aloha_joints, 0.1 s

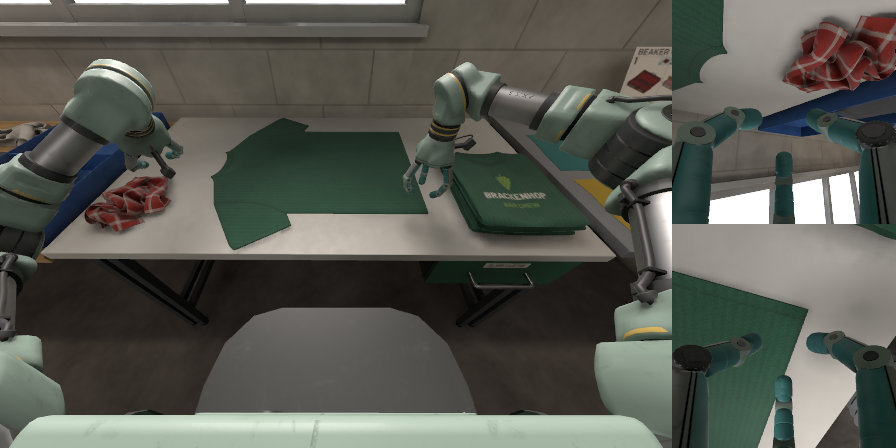R joints 102 35 -102 78 -113 105 24, 582 -235 901, 0 0 -100, -97 25 0, 48, tips 0 -32 147, 28 16 147, -27 16 147. L joints 75 52 -52 104 94 -142 66, 592 447 1000, 50 49 -71, -86 38 -34, 48, tips 0 32 147, 28 -16 147, -28 -16 147. Torso joints 265. Base. Head 0 49. Camera 104 1 1297, 66 0 -75, 0 -100 0
[1.306, 0.914, -0.905, 1.809, 1.632, -2.485, 1.153, 0.34, 0.000, 0.032, 0.147, 0.028, -0.016, 0.147, -0.028, -0.016, 0.147, 1.778, 0.606, -1.779, 1.367, -1.969, 1.839, 0.412, 0.34, 0.000, -0.032, 0.147, 0.028, 0.016, 0.147, -0.027, 0.016, 0.147, 0.265, 0.000, 0.000, 0.000, 0.000, 0.850]

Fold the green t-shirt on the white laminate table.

[1.314, 0.900, -0.913, 1.817, 1.718, -2.493, 1.021, 0.34, 0.000, 0.032, 0.147, 0.028, -0.016, 0.147, -0.028, -0.016, 0.147, 1.778, 0.606, -1.779, 1.367, -1.969, 1.839, 0.412, 0.34, 0.000, -0.032, 0.147, 0.028, 0.016, 0.147, -0.028, 0.016, 0.147, 0.265, 0.000, 0.000, 0.000, 0.001, 0.850]
